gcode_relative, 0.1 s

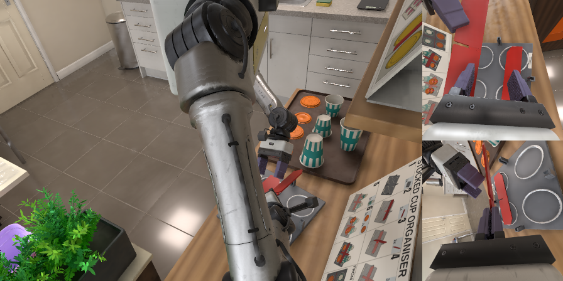R 133 -119 180, -12 84 -54, 55 -39 -73, 3. L 111 7 158, -15 -77 -62, -83 44 -35, 65. Base. Camera 190 -671 896, -27 71 -65, 96 26 -11

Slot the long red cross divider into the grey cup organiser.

T1 G91 G1 X-2.8 Y5.1 Z-3.7 A-1.7 B-3.9 C0.3 S0.0
T2 G91 G1 X-4.6 Y11.6 Z-8.9 A2.4 B3.0 C-0.2 S65.3
